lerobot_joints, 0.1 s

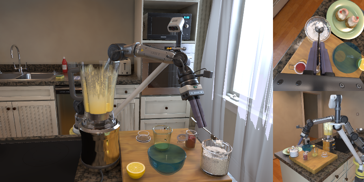R joints -51 44 -19 74 -20 54 -152, 452 447 180, 50 18 -84, 48 -87 10, 6. Camera 1061 137 464, -96 13 -25, 13 99 1
{"j1.pos": -50.6, "j2.pos": 43.7, "j3.pos": -18.9, "j4.pos": 74.3, "j5.pos": -19.7, "j6.pos": 54.0, "j7.pos": -151.8, "grip.pos": 8}

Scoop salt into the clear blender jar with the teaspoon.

{"j1.pos": -52.2, "j2.pos": 38.5, "j3.pos": -17.6, "j4.pos": 88.2, "j5.pos": -33.5, "j6.pos": 38.3, "j7.pos": -137.1, "grip.pos": 0}
